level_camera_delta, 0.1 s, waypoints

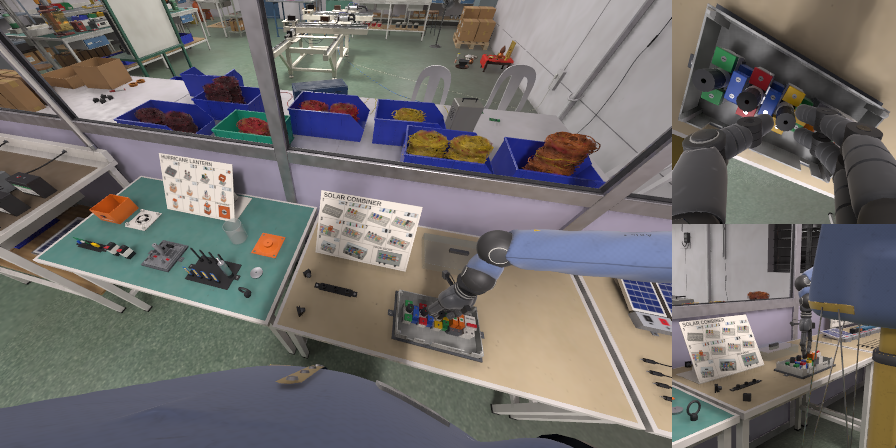R 371 806 269, 0 100 -1, 98 0 18, 24, tips 0 -24 177, 15 23 178, -15 23 179. Base. Camera 906, 0 77 64, 100 1 0

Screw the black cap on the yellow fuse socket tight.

R500504500500465500492t500505500i500494500m500494500
